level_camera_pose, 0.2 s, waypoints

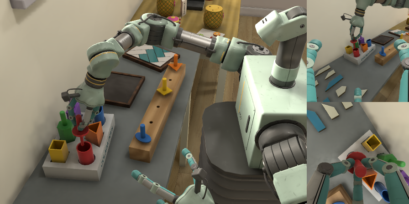R -239 719 773, -38 91 -17, -26 7 96, 14, tips 0 -15 147, 14 8 146, -12 7 147. L 10 642 499, -59 14 79, 72 -35 60, 142, tips 0 82 147, 71 -41 147, -71 -41 147. Base. Camera 943, -1 64 77, 100 2 0
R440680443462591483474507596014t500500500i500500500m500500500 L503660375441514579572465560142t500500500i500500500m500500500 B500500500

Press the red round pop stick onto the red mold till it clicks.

R440680443463591483474507596000t500509496i492494496m511492494
